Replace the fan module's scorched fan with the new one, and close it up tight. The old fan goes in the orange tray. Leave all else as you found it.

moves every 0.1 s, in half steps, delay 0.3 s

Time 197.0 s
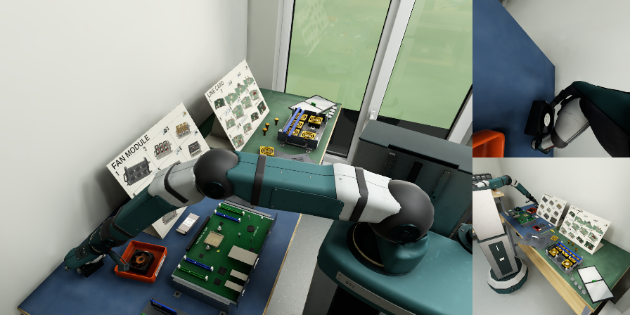C538 R388702386480586546408500461045t515504624i515586626m506543574e490597364

R499500502492508498500m500500497
R499500502485514495500m500500497
R496500503481520493500t500511500m500500497
R496500503478522494500m500500497
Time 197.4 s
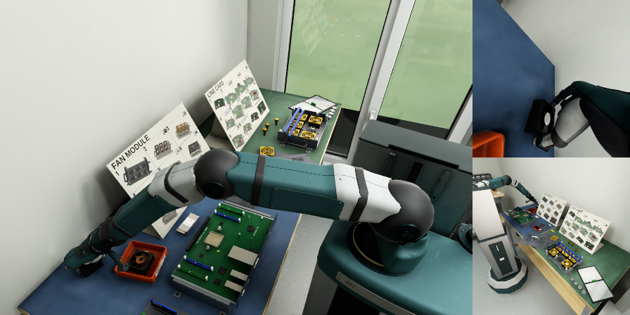C538 R388702386482588544407500463042t515506624i515584625m506543570e490598364

R498500504478524494500
R498500504478526496500t501511500m500500497
R497500505478526496500
R499500506479526497500
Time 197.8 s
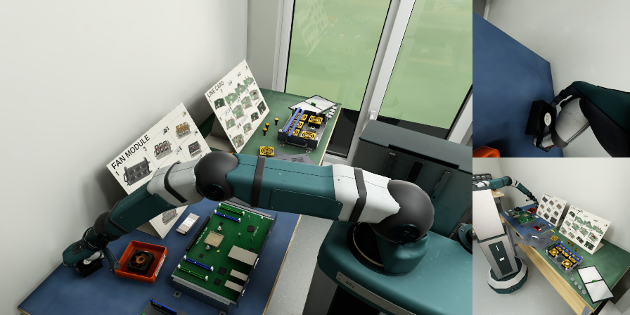C538 R388702386493594532402500479042t514506624i515584625m506544566e490600365

R500500504480526499500m500501498
R500500504480526499500
R500500504479528501500
R500500504481528502500
